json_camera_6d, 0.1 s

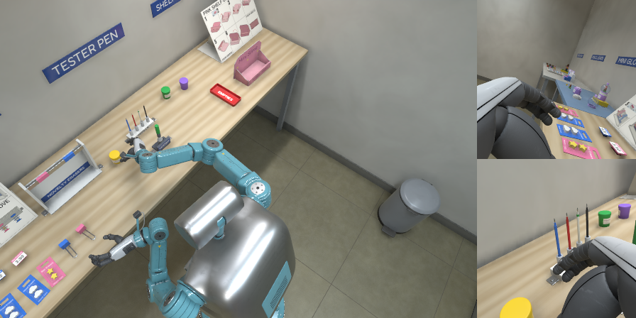R -495 -35 1435, -77 23 60, 17 -83 53, 80, tips 15 -1 124, 21 94 126, 4 95 125. L -505 322 1187, -93 2 37, 27 -67 69, 70, tips 15 -5 124, 21 -89 126, 4 -89 125. Base. Camera 2143, 5 -53 -84
{"right": {"position": [-0.495, -0.035, 1.435], "rotation": [-0.617, -0.511, -0.599, 0.169, -0.828, 0.534], "gripper": 0.080, "thumb": [0.015, -0.001, 0.124], "index": [0.021, 0.094, 0.126], "middle": [0.004, 0.095, 0.125]}, "left": {"position": [-0.505, 0.322, 1.187], "rotation": [-0.262, -0.742, -0.617, 0.268, -0.670, 0.693], "gripper": 0.070, "thumb": [0.015, -0.005, 0.124], "index": [0.021, -0.089, 0.126], "middle": [0.004, -0.089, 0.125]}, "base": [0.000, 0.000, 0.000]}

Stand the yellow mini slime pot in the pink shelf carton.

{"right": {"position": [-0.498, -0.034, 1.438], "rotation": [-0.617, -0.510, -0.599, 0.167, -0.829, 0.534], "gripper": 0.078, "thumb": [0.015, 0.002, 0.124], "index": [0.021, 0.092, 0.126], "middle": [0.004, 0.092, 0.125]}, "left": {"position": [-0.505, 0.322, 1.187], "rotation": [-0.262, -0.742, -0.617, 0.267, -0.670, 0.693], "gripper": 0.070, "thumb": [0.015, -0.004, 0.124], "index": [0.021, -0.090, 0.126], "middle": [0.004, -0.089, 0.125]}, "base": [0.000, 0.000, 0.000]}
